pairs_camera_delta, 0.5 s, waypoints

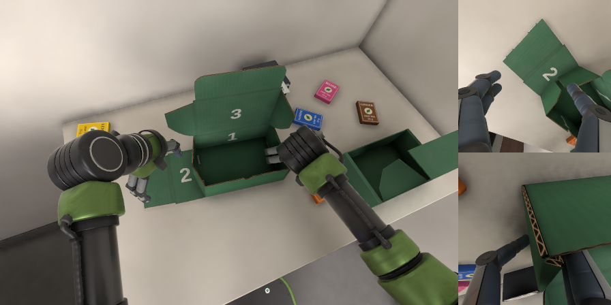R 131 7 703, -33 10 94, -93 15 -34, 3, tips 0 -14 142, 12 6 143, -12 6 145. L -158 48 566, -2 39 92, 56 -75 34, 108, tips 0 63 146, 12 -61 147, -12 -62 147. Base. Camera 636, 6 -47 -88

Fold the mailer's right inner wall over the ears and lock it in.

R: position x=+2 y=+4 z=-2 rotation rx=+2.5 ry=-1.8 rz=-2.3 grip=-3 thumb thumb_x=+0 thumb_y=+22 thumb_z=-11 index index_x=+0 index_y=-20 index_z=-11 middle middle_x=+0 middle_y=-20 middle_z=-11 | L: position x=+15 y=-6 z=-4 rotation rx=+9.0 ry=-8.6 rz=+53.0 grip=-14 thumb thumb_x=+0 thumb_y=-8 thumb_z=+0 index index_x=+0 index_y=+8 index_z=+0 middle middle_x=+0 middle_y=+5 middle_z=+0 | base forward=+0 left=+0 turn_left=+0.0
